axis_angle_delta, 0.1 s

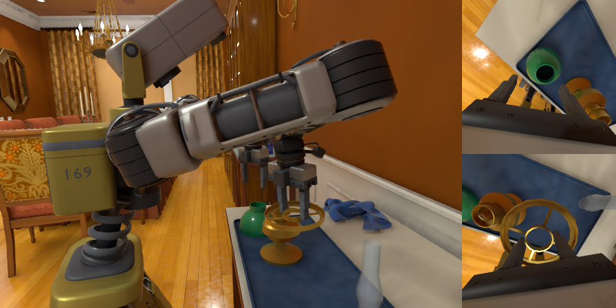R 386 -89 952, 8 2 -100, 31 -95 1, 54. L 422 234 939, 0 0 -100, 34 -94 1, 84. Base. Camera 38 -652 1217, 32 93 -18, 94 -33 -4

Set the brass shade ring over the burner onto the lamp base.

right position: 1.1 4.7 1.2; rotation: 0.29 -0.58 -0.76 2.0; gripper: 4.4
left position: 0.0 0.0 0.0
base: 0.0 0.0 0.0
